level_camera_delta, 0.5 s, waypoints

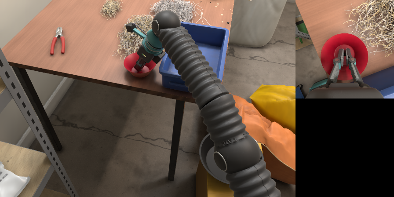R -36 625 711, -36 89 29, 58 -3 81, 6. Camera 649, -1 75 66, 100 1 0

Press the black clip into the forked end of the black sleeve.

R505460499509495513494
